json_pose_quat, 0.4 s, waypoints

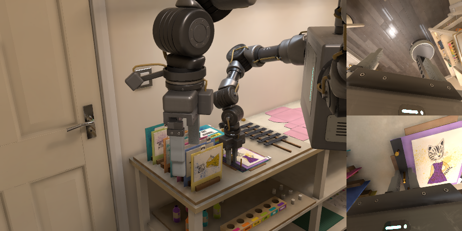R 376 -280 815, 0 -1 -100, -64 -77 0, 21. L 384 502 1247, 0 0 -100, 0 -100 0, 110. Base. Camera 258 1029 1521, 25 -90 -35, -97 -25 -4
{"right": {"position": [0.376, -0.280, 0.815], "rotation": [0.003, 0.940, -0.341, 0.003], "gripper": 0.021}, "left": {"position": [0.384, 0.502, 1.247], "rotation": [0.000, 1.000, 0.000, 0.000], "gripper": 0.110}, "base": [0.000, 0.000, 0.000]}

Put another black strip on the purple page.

{"right": {"position": [0.376, -0.280, 0.817], "gripper": 0.036}, "left": {"position": [0.384, 0.501, 1.247]}}
